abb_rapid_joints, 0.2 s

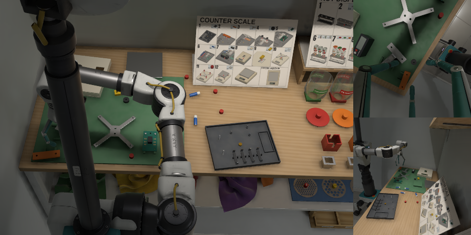R joints 99 -1 -85 83 -89 96 83, 444 192 902, 0 0 -100, -100 -3 0, 91, tips 0 -51 200, 45 26 200, -46 27 200. Torso joints 256. Base. Camera -349 -182 2161, 59 -1 -81, 5 -100 5
MoveAbsJ [99.3,-1.4,-84.9,82.9,-88.6,95.6,82.5], vmax, fine, tool0;
g_MoveTo 90.8;
Set_thumb [0.0,-50.6,199.8];
Set_index [45.2,25.8,199.8];
Set_middle [-45.5,26.5,199.8];
Set_torso [255.8];
Set_base [0.0,0.0,0.0];

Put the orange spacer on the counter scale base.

MoveAbsJ [97.6,-10.1,-86.5,76.1,-90.3,93.2,77.8], vmax, fine, tool0;
g_MoveTo 69.8;
Set_thumb [0.0,-38.6,199.8];
Set_index [35.2,19.9,199.8];
Set_middle [-35.5,20.5,199.8];
Set_base [0.0,0.1,0.0];
